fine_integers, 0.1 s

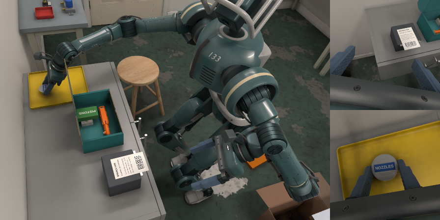R 712 -238 26, 55 0 -84, -1 -100 0, 48. L 325 399 257, 74 -20 -64, -37 -91 -15, 110. Base. Camera 590 692 906, -29 -59 -76, -94 33 11
71163,-23796,2558,-30090,152,-8953,4815,32474,39949,25748,27473,-6436,13257,11000,0,0,0

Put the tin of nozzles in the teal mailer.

71164,-23796,4958,-30086,166,-8951,4573,32471,39954,25751,27473,-6435,13259,11000,4,-11,1
